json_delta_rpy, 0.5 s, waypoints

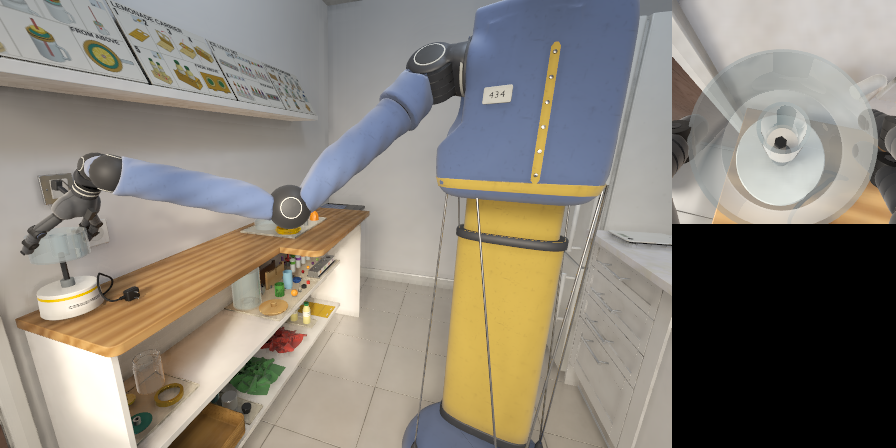R 772 -1052 1064, 25 -60 -76, -93 -36 -2, 126, tips 0 -76 177, 15 72 178, -15 73 178. Base. Camera 1051 50 1328, -81 -52 -26, -54 84 0

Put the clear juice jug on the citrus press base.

{"arm": {"position": {"x": 0.3, "y": 0.2, "z": -61.0}, "rotation": {"roll": -0.1, "pitch": 0.0, "yaw": 0.0}, "grip": 0.73, "thumb": {"thumb_x": 0.0, "thumb_y": 15.6, "thumb_z": 2.1}, "index": {"index_x": 0.0, "index_y": -13.8, "index_z": 1.2}, "middle": {"middle_x": 0.0, "middle_y": -13.7, "middle_z": 1.3}}}
